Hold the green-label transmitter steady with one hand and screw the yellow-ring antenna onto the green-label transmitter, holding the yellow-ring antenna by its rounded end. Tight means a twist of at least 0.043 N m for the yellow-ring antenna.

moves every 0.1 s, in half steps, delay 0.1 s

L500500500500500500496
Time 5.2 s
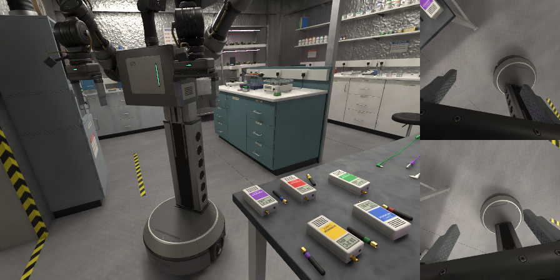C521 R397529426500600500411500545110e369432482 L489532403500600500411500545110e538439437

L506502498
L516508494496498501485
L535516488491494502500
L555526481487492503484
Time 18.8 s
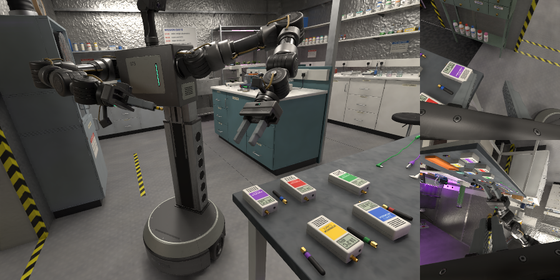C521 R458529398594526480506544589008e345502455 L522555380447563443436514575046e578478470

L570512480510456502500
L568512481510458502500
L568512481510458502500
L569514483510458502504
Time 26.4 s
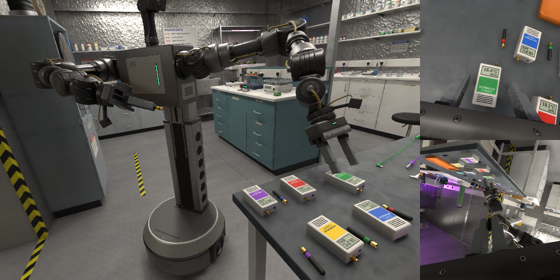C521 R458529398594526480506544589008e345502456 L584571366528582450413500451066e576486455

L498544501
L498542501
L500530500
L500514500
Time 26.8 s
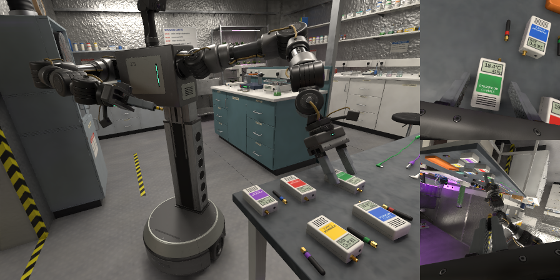C521 R458529398594526480506544589008e345502456 L584579366528582450413500451066e575489453

hold
hold
L498498501500500500460
L500500500500500500460
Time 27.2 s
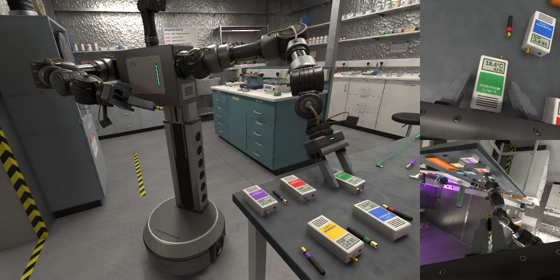C521 R458529398594526480506544589008e345502455 L584581366528582450413500451066e575490452

L500500500500500500460
L500500500500500500460
L498498501500500500460
L498498501500500500490
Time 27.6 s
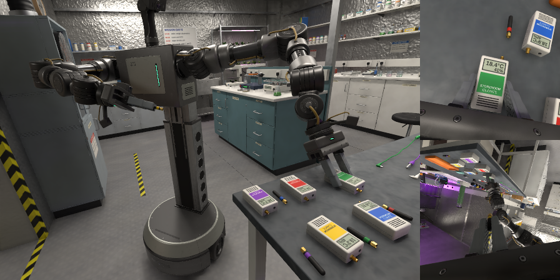C521 R458529398594526480506544589008e345502455 L584581366528582450413500451044e575490452

L500498500500500500490
L500498500500500500490
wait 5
L500486500
L498472501
L494454502500504500500
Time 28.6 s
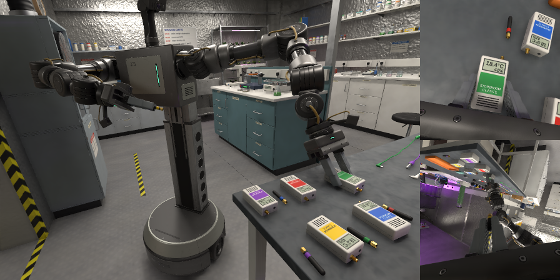C521 R458529398594526480506544589008e345502456 L584580365528582450413500451044e575490452

L487444503497508500500
L475444505496516498500
L463452506493524498500
L450466506493534498500
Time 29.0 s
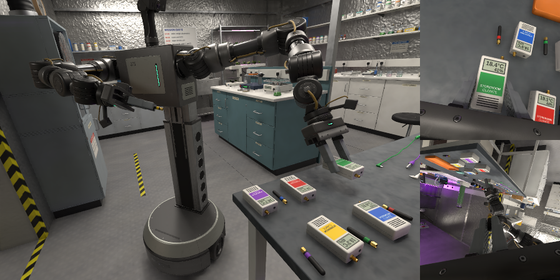C521 R458529398594526480506544589008e345502455 L581570366525581446409500458044e576485456

L446478507490538498500
L441484508490542498500
L438488511490542498500
L438486511490544498500
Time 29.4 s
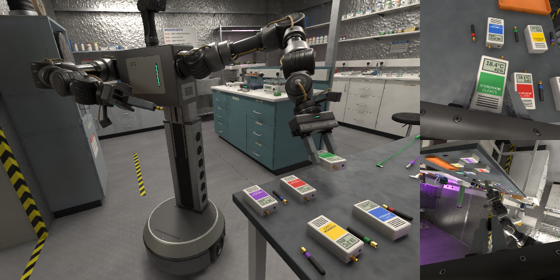C521 R458529398594526480506544589008e345502455 L570566367511577437402500482044e577480462

L438488511490542498500
L440486510490542498500
L438488511490542498500
L438486511490542498500
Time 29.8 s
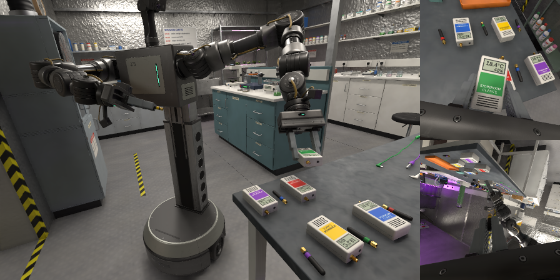C521 R458529398594526480506544589008e345502455 L558564369494573432401501510044e578478467

L438488514490542498500
L438488514490542498500
L439488515490542498500
L438486514489542496500
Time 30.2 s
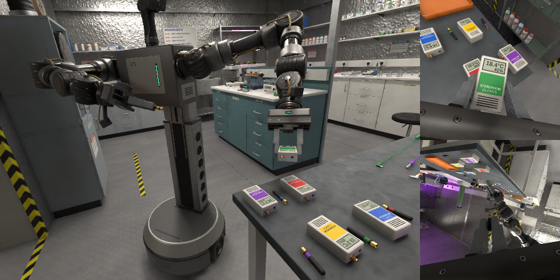C521 R458529398594526480506544589008e345502455 L546562372476569431407505537044e578477469

L439486515489542496500
L439486515490542498500
L439488515490542498500
L438488517490542498500
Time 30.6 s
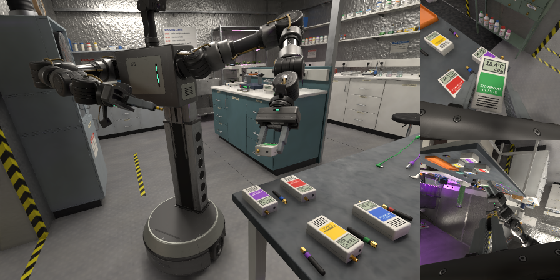C521 R458529398594526480506544589008e345502455 L535559375458565436422510561044e578477469

L438488517490542498500
L439488518490542498500
L441488517490542498500
L442488518492542497500
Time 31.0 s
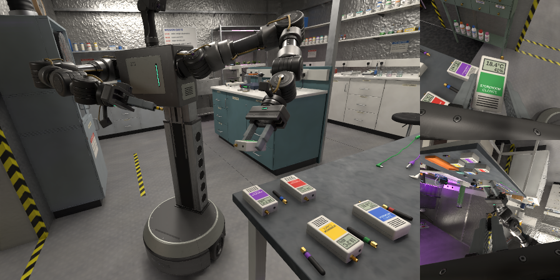C521 R458529398594526480506544589008e345502455 L523557378443562446442516580044e578478467

L441488517492542497500
R503506500 L439488518490542498500
R504514499 L440490520490542498500
R509528498 L443488520490542498500
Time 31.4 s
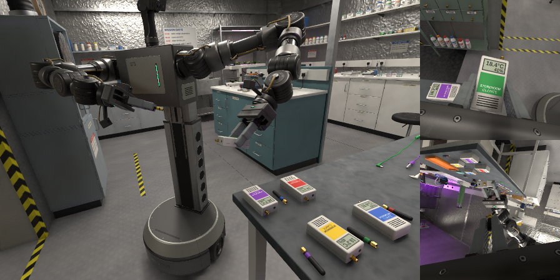C521 R458530398594526480506544589008e345502455 L511555381431560460467523592044e577480463

R513538497 L443488520490540498500
R520550496 L442488518490540498500
R525552495 L442490518492540497500
R530548495 L445488519492536497500
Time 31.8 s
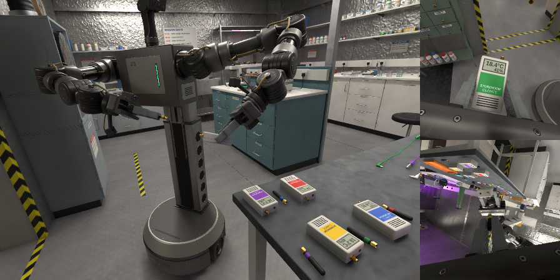C521 R461538397595526480506544589008e348507455 L500553385423559476493529595044e576482458

R529534494 L451488516493528498500
R524522498 L459490514496518498500
R517510498 L471492509497510500500
R510504499 L484494506
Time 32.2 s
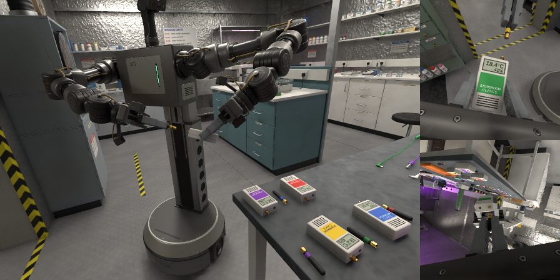C521 R466544396595526480506544589008e354512454 L491551387421560487510533594044e575486452

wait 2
L500500500
hold
R500500500
R506500500
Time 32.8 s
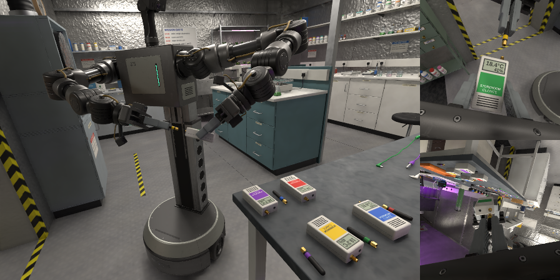C521 R467544396594526480506544589008e356512454 L490551388421559488510533594044e575487451

R510502499
R513502500
R511502498
R511502498
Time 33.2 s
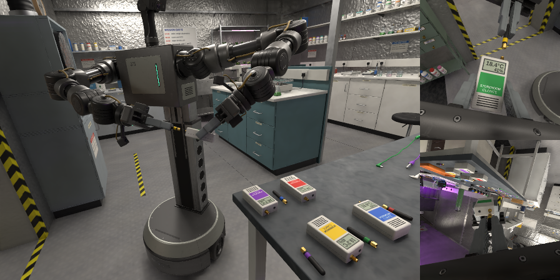C521 R469545396594526480506544589008e357513453 L490551388421560488510533594044e574487451

R511502498
R511502498
R510502499
R508502501
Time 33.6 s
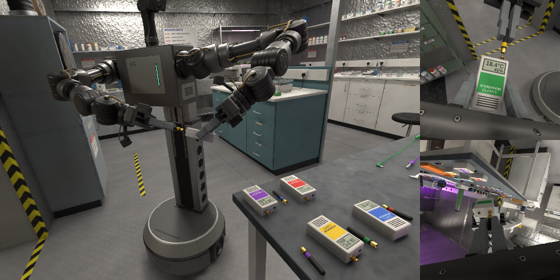C521 R472545395594526480506544589008e360513453 L490551388421560488510533594044e575487451

R507502499
R504500499
R504500499
R504500499
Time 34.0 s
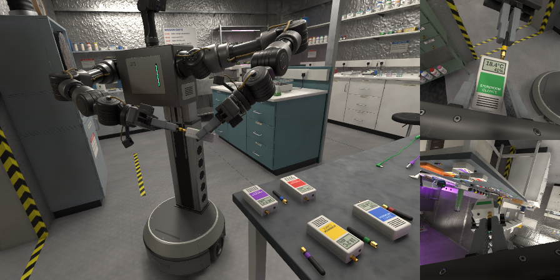C521 R473546395594526480506544589008e361513453 L490551388421560488510533594044e575487451

R504500499
R504500499
R506502500
R506502500
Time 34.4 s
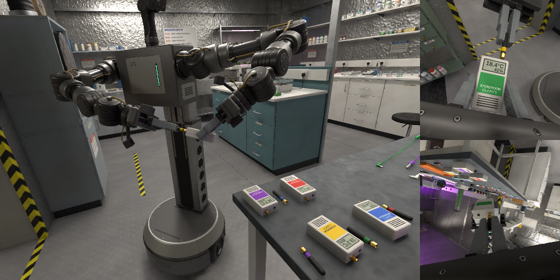C521 R474546395595526480506544589008e362514453 L490551388420559488510533594044e575487451

R498500501 L498498501
hold
hold
hold
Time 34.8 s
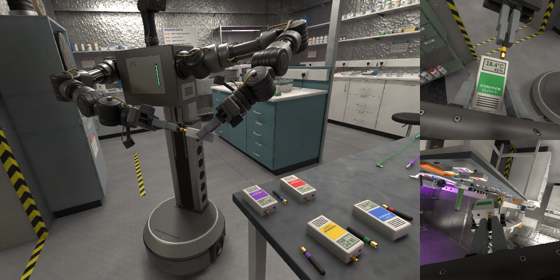C521 R474546395595526480507544589008e362514453 L490551388420559488510533594044e575487451

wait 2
R501500502521506497500
R501500502557516490500
R503500500589526484500
R506502500604528479500
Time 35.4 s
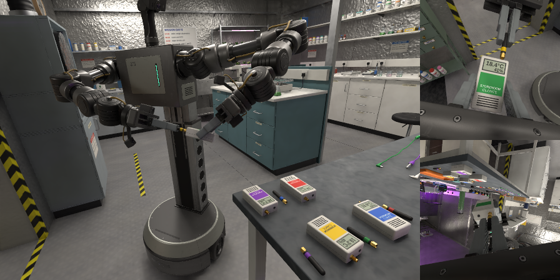C521 R474546395595526480511530595008e362515453 L490551388420559488510533594044e575487452

R506502500605528478500
R506502500605530478500
R504500502604530479500
R503500500605530478500
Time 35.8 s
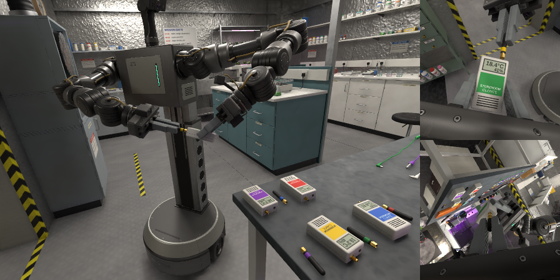C521 R474546395594526480529461588008e363522454 L491551388421560488510533594044e575486452

R503500500604528477500
R504502499604528477500
R504500499604528479500
R503500500604530479500
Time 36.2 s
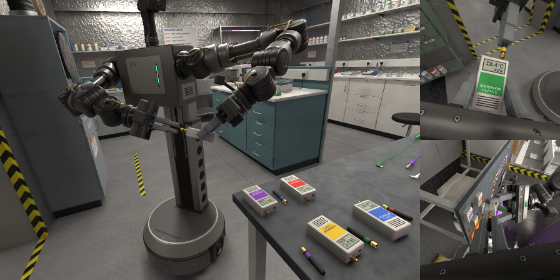C521 R474546395595526480531412535008e366529456 L491551388421560488510533594044e575486452

R503500500583524484500
R503502500547514491500
R503500500516504497500
hold
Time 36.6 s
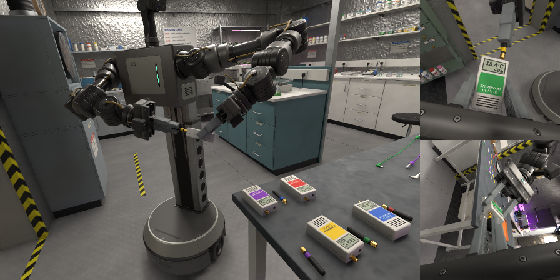C521 R474546395595526481522405479008e369533457 L491551388421560488510533594044e575486452

hold
R503500500542512490500
R503500500585524482500
R504502499614532476500e522520507
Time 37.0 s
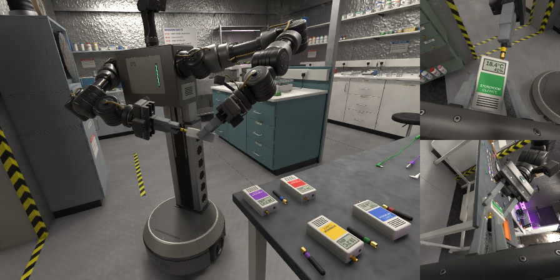C521 R474546395595526480520406471008e369534457 L491551388421560488511533594044e575486452

R504502499615532478500e514506504
R503502500617532476500e506500500
R503500500617532476500e503498500
R503500500617532476500e501500502
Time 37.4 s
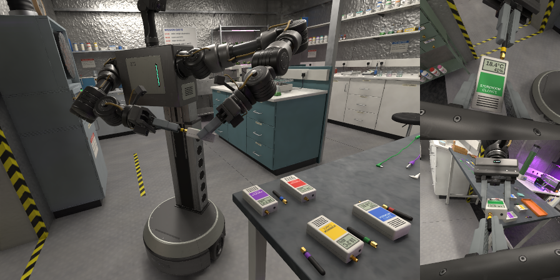C521 R474546395595526480495452412008e372537458 L491551388421560488511533594044e575486452

R503500500617532476500e504500499 L496498501
R503500500617532476500e504502502
R503500500620532476500e507498499
R503500500617532476500e503496497
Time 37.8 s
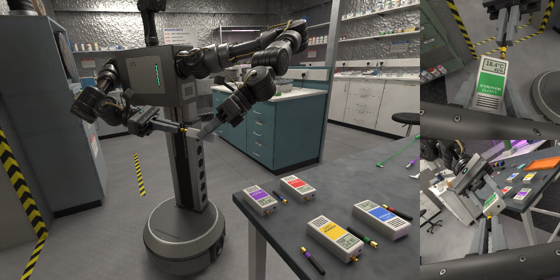C521 R474546395595526480473529408008e372537458 L491551388421560488511533594044e575486452

R503502500608530478500e502496499
R504502502572520486500
R503500500534510494500
hold
